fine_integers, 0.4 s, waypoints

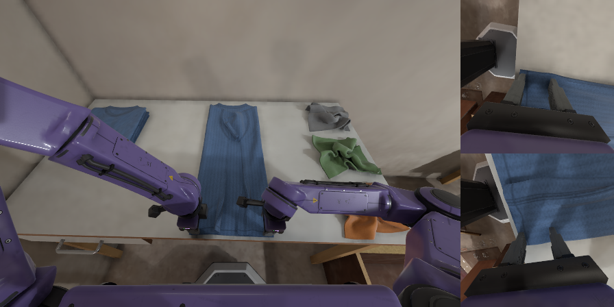R 290 -118 816, 0 0 -100, 100 -3 0, 48. L 296 110 817, 0 0 -100, 100 -3 0, 48. Base. Head 0 52. Camera 125 0 1388, 62 0 -78, 0 -100 0
29022,-11789,81618,22517,21897,45,4764,29631,10985,81687,22545,21849,-22,4753,0,0,0,-12,9010

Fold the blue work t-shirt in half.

29028,-11791,81296,22522,21898,54,4312,29636,11077,81479,22536,21870,-31,3960,-12,0,-2,1,9012
